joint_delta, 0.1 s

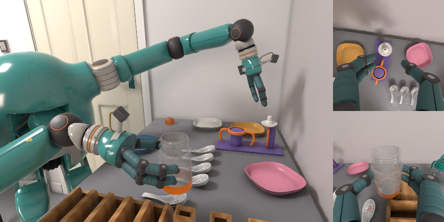R joints 83 21 -50 104 6 -57 139, 589 178 167, 74 63 -25, 65 -76 1, 55, tips 0 -38 145, 12 33 146, -12 34 147. L joints 107 109 -75 81 94 -81 130, 508 623 202, 25 20 -95, 65 -76 1, 56, tips 0 37 146, 12 -36 146, -12 -36 146. Torso joints 363. Base. Camera 857 -16 368, -79 55 -28, 58 81 -5

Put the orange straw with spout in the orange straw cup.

R500500500500500500500485t500534490i500472492m500473492 L496503499502495501508501t500500500i500500500m500500500
